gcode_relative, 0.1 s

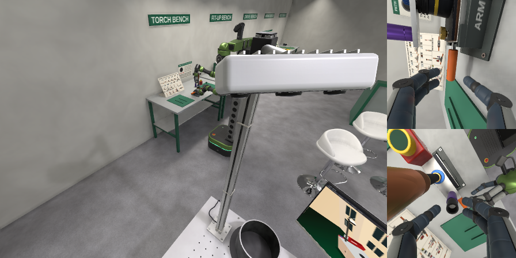R 607 67 997, 0 0 -100, -87 49 0, 40, tips 0 -29 145, 12 28 147, -12 28 146. L 545 140 857, 94 1 -34, -34 0 -94, 44, tips 0 31 145, 12 -30 147, -12 -30 146. Base. Camera -918 1910 1866, 52 -62 -59, -76 -65 1

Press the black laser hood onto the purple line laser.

T1 G91 G1 X0.0 Y0.2 Z-0.3 A0.0 B0.0 C0.0 S39.4
T2 G91 G1 X0.0 Y0.0 Z0.0 A0.0 B0.0 C0.0 S43.3
